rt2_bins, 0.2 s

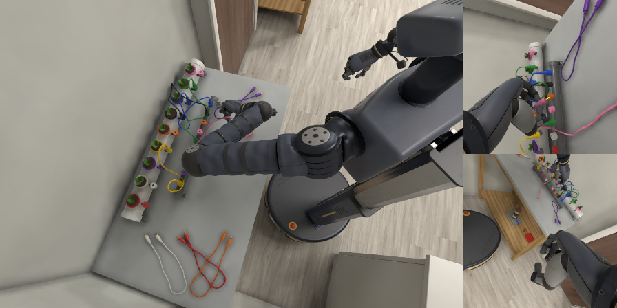R 308 -279 139, 0 0 -100, 34 94 0, 12, tips 18 28 107, 18 66 108, 6 44 74, -10 41 66, -21 39 60. L 447 287 144, 11 63 -77, -99 17 0, 0, tips 18 -36 105, 18 -57 107, 7 -45 63, -10 -42 56, -22 -41 51. Base. Camera -9 483 1106, 30 -13 -94, -54 -84 -5

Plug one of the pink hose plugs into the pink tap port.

0 128 128 128 128 128 128 225 128 128 128 128 128 128 128 128 128 128 128 128 128 128 128 134 139 137 155 123 119 255 128 128 128 128 128 128 128 128 128 128 128 128 128 128 128 128 128 128
